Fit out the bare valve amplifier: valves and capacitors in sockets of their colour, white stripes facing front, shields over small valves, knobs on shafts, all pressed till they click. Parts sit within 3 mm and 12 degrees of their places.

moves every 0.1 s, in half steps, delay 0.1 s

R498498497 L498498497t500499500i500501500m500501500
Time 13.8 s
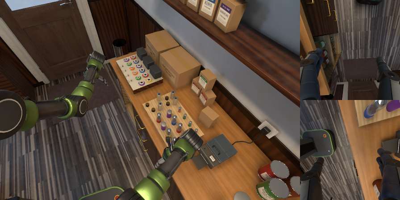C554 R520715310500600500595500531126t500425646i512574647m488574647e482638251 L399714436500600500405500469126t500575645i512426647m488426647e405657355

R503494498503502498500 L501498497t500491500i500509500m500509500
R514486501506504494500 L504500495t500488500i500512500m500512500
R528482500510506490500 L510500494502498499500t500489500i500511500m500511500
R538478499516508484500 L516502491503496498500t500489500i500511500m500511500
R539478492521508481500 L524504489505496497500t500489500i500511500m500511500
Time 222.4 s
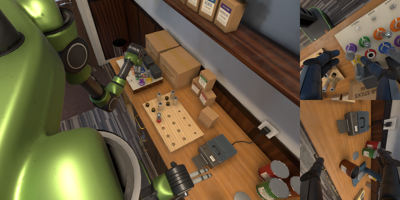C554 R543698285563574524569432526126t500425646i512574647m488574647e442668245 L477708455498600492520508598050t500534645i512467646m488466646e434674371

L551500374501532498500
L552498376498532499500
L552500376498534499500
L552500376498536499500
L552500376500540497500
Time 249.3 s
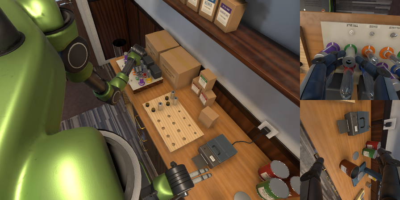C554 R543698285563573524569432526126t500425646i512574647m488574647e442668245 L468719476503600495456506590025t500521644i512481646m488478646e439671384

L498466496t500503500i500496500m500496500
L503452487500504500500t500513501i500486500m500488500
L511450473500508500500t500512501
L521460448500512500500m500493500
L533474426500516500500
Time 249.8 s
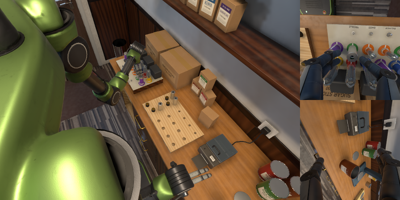C554 R543698285563573524569432527126t500425646i512574647m488574647e442668245 L470711472502600495460506591049t500533645i512468646m488467646e439672382

L551488410500520500500
L570496405500526500500
L589500407500530500500
L599502413498534499500
L607502419498536499500
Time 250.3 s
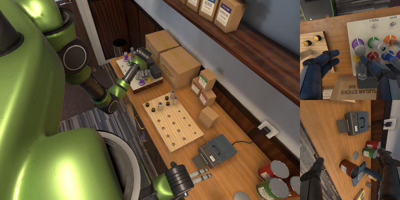C554 R543698285563573524569432526126t500425646i512574647m488574647e442668245 L488710451501600495481505598051t500534645i512466646m488467646e438674372

L609502423498538499500
L612502426498538499500
L611502427498538499500
L613500428498536499500
L611502427498536499500
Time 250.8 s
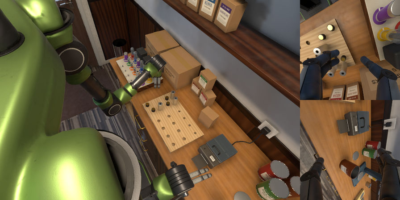C554 R543698285563574524569432526126t500425646i512574647m488574647e442668245 L510711437499600494506506600051t500534645i512466646m488467646e443674370

L613504428498532499500
L610508429500530500500
L599514436501524498500
L585524445500520497500
L558536459500514497500
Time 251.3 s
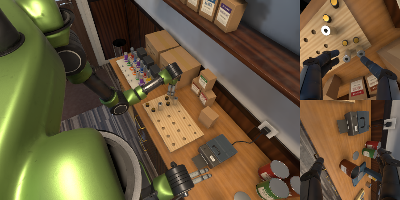C554 R543699285563574524569432526126t500425646i512574647m488574647e442668245 L533714422498600495527506596051t500534645i512466646m488467646e453671370

L535544475
L516542487498504499500
L504534495
L500520500
hold
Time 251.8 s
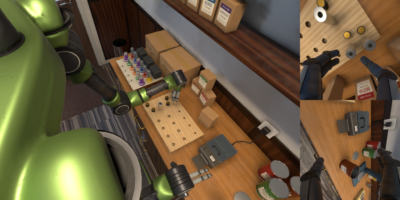C554 R543698285563573524569432526126t500425646i512574647m488574647e442668245 L538722419498600494531506595051t500534645i512466646m488467646e455671370

hold
L498500499
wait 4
L497498500
hold
hold
hold
L499506502t500495500i500505500m500505500
L499514502
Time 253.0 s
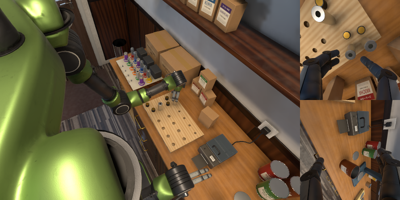C554 R543698285563573524569432526126t500425646i512574647m488574647e442668245 L538722420498600494531506595049t500533645i512467646m488467646e455671370

L499524502i500505500
L497528500t500495500i500505500m500505500
L497528500i500505500m500505500
L497524500t500495500i500505500m500505500
L497516500501500498500t500496500i500505500m500505500
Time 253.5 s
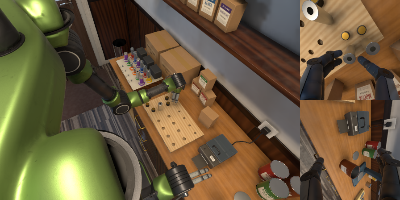C554 R543698285563573524569432526126t500425646i512574647m488574647e442668245 L538728420498600494531506595034t500526645i512475646m488475646e455671370

Lt500496500i500505500m500505500
Lt500496500i500505500m500505500
Lt500496500i500505500m500505500
Lt500501500i500505500m500505500
L498496499t500494498i500504499m500504499
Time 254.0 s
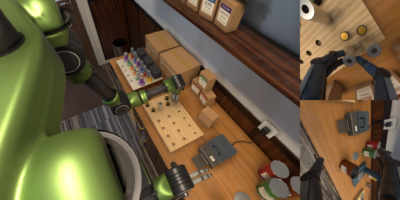C554 R543698285563573524569432526126t500425646i512574647m488574647e442668245 L538729420499600494531506595025t500523646i512480647m488481647e454671370

L498484499t500481492i500513495m500513495
L497468500500498500500t500470485i500521491m500520491
L489444501500494500500t500470484i500523489m500523489
L478426505500492500500t500471486i500525489m500524490
L456422514500488500500
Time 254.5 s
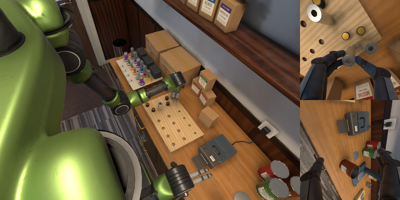C554 R543699285563574524569432526126t500425646i512574647m488574647e442668245 L536721420499600495529506596020t500519643i512481646m488482646e454671370

L436430523500486500500
L411446535500482500500
L396458545499478502500
L387468556499476502500
L388470564500474503500
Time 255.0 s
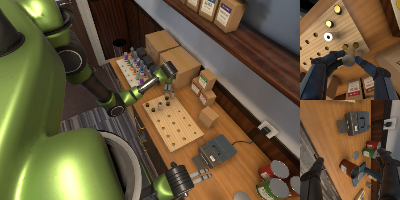C554 R543698285563573525569432526126t500425646i512574647m488574647e442668245 L518709428500600494515506599020t500519643i512481646m488482646e445673369

L392470572502472501500
L397468579502470501500
L399468583500470500500
L400468584500470500500
L399468586502470501500
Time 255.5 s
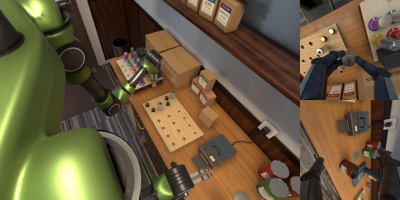C554 R543698285563573525569432526126t500425646i512574647m488574647e442668245 L495703446502600494493506600020t500519643i512481646m488482646e440674372

L401468587502470501500
L403466587500470503500
L405466588500472503500t500473487i500526488m500524489
L410466592502474501500
L414468595502476501500
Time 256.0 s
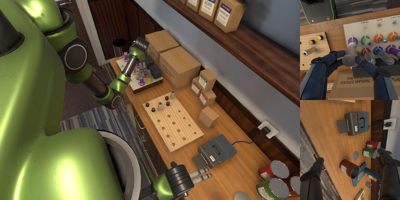C554 R543698285563573525569432526126t500425646i512574647m488574647e442668245 L475696465502600494472506596020t500519643i512481646m488482646e440672381

L426468597500478500500
L439470597500480500500
L455482586502484501500
L469498572502488501500
L480522548502492501500
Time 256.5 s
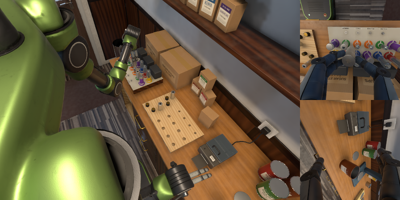C554 R543698285563573524569432527126t500425646i512574647m488574647e442668245 L462692485503600494459507591020t500519643i512481646m488482646e441666397

L488536528
L494540511
L498534503
L498522499
hold
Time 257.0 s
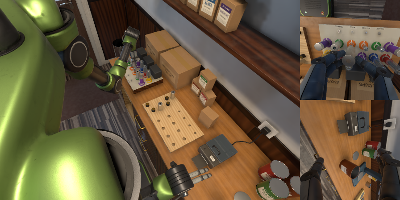C554 R543698285563573524569432526126t500425646i512574647m488574647e442668245 L461699490503600494457506590020t500519643i512481646m488482646e440666398

hold
Lt500473488
hold
hold
hold
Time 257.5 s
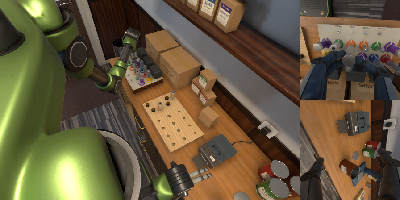C554 R543698285563573524569432527126t500425646i512574647m488574647e442668245 L461700490503600495457506590020t500519644i512481646m488482646e440666398

hold
L499496494
hold
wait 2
L501506496
L502518497
